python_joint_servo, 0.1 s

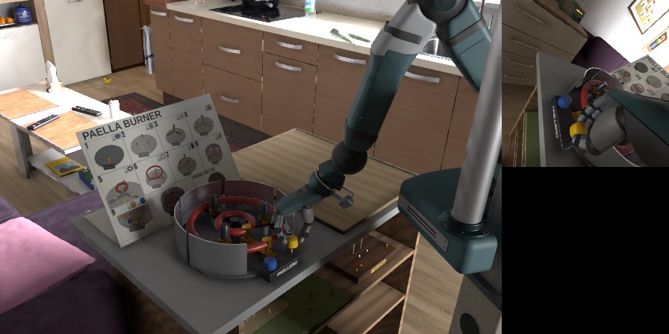R joints -72 29 136 -22 0, 184 422 73, 0 0 -100, 31 95 0, 20, tips 15 28 124, 24 63 125, 6 63 125. Torso joints 653. Base. Camera -710 750 751, 86 -22 -46, -24 -97 1
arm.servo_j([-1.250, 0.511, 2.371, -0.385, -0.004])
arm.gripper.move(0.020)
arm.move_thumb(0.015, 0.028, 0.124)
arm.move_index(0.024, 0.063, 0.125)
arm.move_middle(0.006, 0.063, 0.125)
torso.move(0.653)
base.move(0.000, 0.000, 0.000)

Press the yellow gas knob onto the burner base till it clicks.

arm.gripper.move(0.005)
arm.move_thumb(0.017, 0.046, 0.118)
arm.move_index(0.022, 0.053, 0.122)
arm.move_middle(0.006, 0.053, 0.121)
